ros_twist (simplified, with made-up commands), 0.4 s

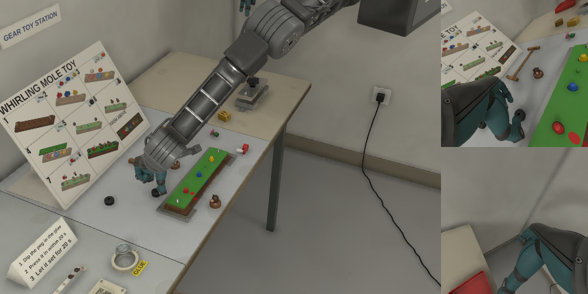R 560 25 200, -1 32 -95, 74 -64 -22, 72, tips 15 -12 123, 16 105 124, 6 44 75, -10 40 66. L 238 788 25, 0 0 -100, -97 25 0, 20, tips 17 -23 107, 17 -72 108, 6 -44 74, -10 -40 66. Base. Camera -514 1403 862, 52 -61 -59, -75 -66 1

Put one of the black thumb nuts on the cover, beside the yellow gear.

right_twist: {linear: {x: 0.000, y: 0.000, z: 0.000}, angular: {x: 0.00, y: 0.00, z: 0.00}}
right_gripper: {position: 0.072}
right_thumb: {thumb_x: 0.000, thumb_y: 0.000, thumb_z: 0.000}
right_index: {index_x: 0.000, index_y: 0.000, index_z: 0.000}
right_middle: {middle_x: 0.000, middle_y: 0.000, middle_z: 0.000}
right_ring: {ring_x: 0.000, ring_y: 0.000, ring_z: 0.000}
left_twist: {linear: {x: -0.002, y: 0.004, z: -0.040}, angular: {x: -0.01, y: 0.02, z: -0.02}}
left_gripper: {position: 0.020}
left_thumb: {thumb_x: 0.000, thumb_y: 0.000, thumb_z: 0.000}
left_index: {index_x: 0.000, index_y: 0.000, index_z: 0.000}
left_middle: {middle_x: 0.000, middle_y: 0.000, middle_z: 0.000}
left_ring: {ring_x: 0.000, ring_y: 0.000, ring_z: 0.000}
cmd_vel: {linear: {x: 0.000, y: 0.000}, angular: {z: 0.000}}
